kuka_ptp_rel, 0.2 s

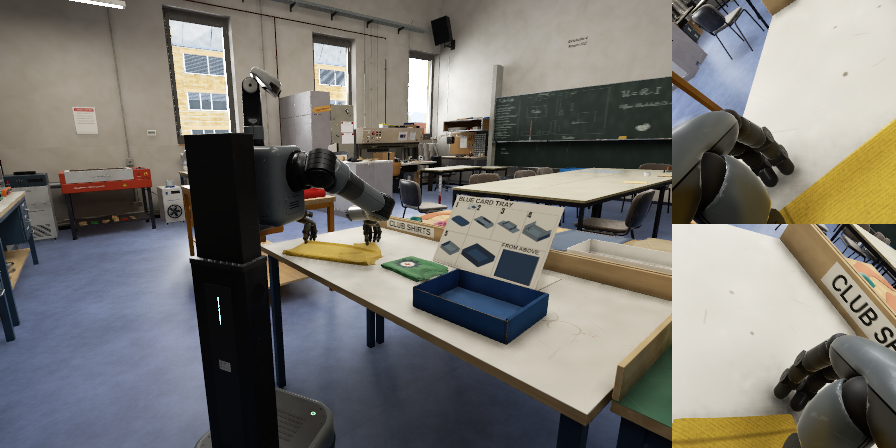R joints 48 35 -60 74 31 -54 57, 706 -141 819, -1 1 -100, 100 0 -1, 47, tips 17 15 124, 26 79 125, 6 78 125, -15 79 121. L joints 19 19 -28 93 5 -70 35, 621 154 819, 0 1 -100, -100 0 0, 47, tips 17 -15 124, 26 -78 125, 6 -79 125, -15 -79 121. Torso joints 668. Base. Camera -909 -772 1292, 87 44 -22, 45 -89 -2

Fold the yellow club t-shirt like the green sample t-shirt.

R: PTP_REL {A1 -0.04, A2 -0.48, A3 -0.18, A4 -1.01, A5 -0.09, A6 0.63, A7 -0.13}
R: GRIP(46.7)
L: PTP_REL {A1 -0.09, A2 -0.16, A3 -0.19, A4 -0.61, A5 -0.21, A6 0.59, A7 0.13}
L: GRIP(47.3)
